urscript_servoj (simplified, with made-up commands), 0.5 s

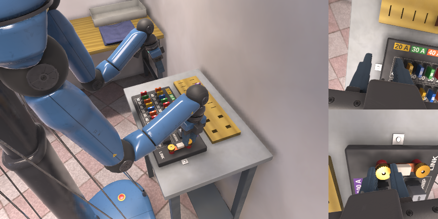R joints -18 8 97 3 -113 96, 435 -89 68, -13 1 -99, -97 -23 13, 25. L joints 19 4 116 4 -109 -17, 466 330 147, 21 0 -98, 0 -100 0, 40. Torso joints 790. Base. Camera 188 -635 806, 20 70 -69, 94 -34 -7
right: servoj([-0.3152, 0.1424, 1.6994, 0.0499, -1.9635, 1.6722])
right: rq_move(186)
left: servoj([0.3261, 0.0780, 2.0277, 0.0706, -1.9025, -0.2989])
left: rq_move(146)
set_torso([0.790])
set_base([0.000, 0.000, 0.0000])

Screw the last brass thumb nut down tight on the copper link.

right: servoj([-0.3166, 0.1480, 1.6941, 0.0479, -1.9724, 2.7595])
right: rq_move(202)
set_base([0.000, 0.000, 0.0001])
